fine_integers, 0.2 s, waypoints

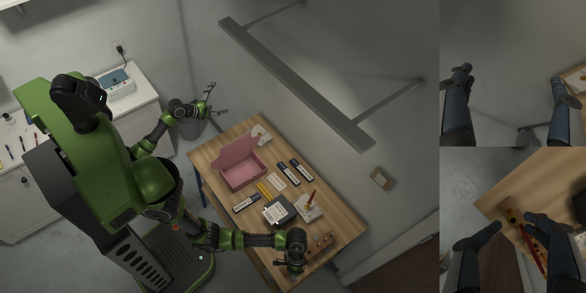R 361 -575 93, 8 11 -99, 61 78 14, 36, tips 0 -27 146, 12 26 147, -12 26 147. L 626 168 343, 99 7 -9, -3 -64 -76, 126, tips 0 75 145, 12 -74 147, -12 -74 147. Base. Camera -5 -648 1467, 33 44 -83, 75 -66 -5
36121,-57482,9345,10016,29271,2094,3599,0,-2698,14569,1151,2611,14688,-1152,2611,14688,62606,16757,34310,-17994,7654,-15874,12610,0,7517,14544,1152,-7407,14654,-1152,-7407,14654,0,0,0

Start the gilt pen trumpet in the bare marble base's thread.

36334,-57680,6224,9992,29228,2052,3632,0,-2695,14583,1152,2631,14705,-1152,2631,14705,62605,16748,34292,-17993,7649,-15875,12610,0,7519,14542,1151,-7410,14652,-1151,-7410,14652,1,-1,0
